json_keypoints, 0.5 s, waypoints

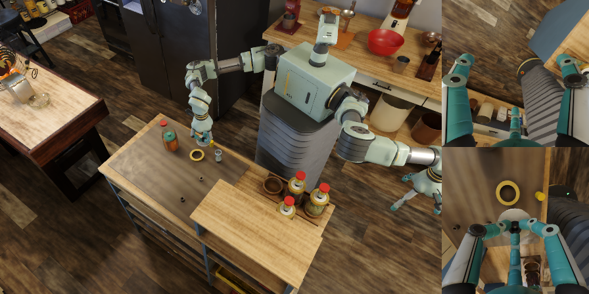R 495 -194 164, 0 0 -100, -92 40 1, 16, tips 0 -16 146, 14 7 146, -13 7 146. L 164 586 281, 0 0 -100, 96 -27 0, 142, tips 0 82 147, 71 -41 147, -71 -41 147. Base. Camera 990 540 1221, -39 -48 -79, -76 64 -1
{"right": {"points": [495.6, -193.8, 284.1, 511.3, -200.7, 164.0, 478.7, -186.5, 164.2], "thumb": [0.0, -16.5, 145.8], "index": [14.2, 7.4, 146.1], "middle": [-13.1, 7.2, 146.1]}, "left": {"points": [163.5, 586.3, 401.3, 241.6, 564.5, 281.3, 85.4, 607.9, 281.2], "thumb": [0.0, 82.0, 146.6], "index": [71.1, -41.0, 146.5], "middle": [-71.1, -41.0, 146.5]}, "base": [0.0, 0.0, 0.000]}

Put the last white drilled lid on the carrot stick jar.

{"right": {"points": [554.8, -309.3, 284.0, 562.5, -316.7, 164.0, 547.4, -302.7, 164.0], "thumb": [0.0, -5.1, 140.6], "index": [-1.4, -1.1, 137.3], "middle": [2.5, -1.1, 136.7]}, "left": {"points": [163.4, 586.0, 401.4, 241.4, 564.2, 281.3, 85.3, 607.7, 281.4]}, "base": [0.0, 0.0, -0.001]}
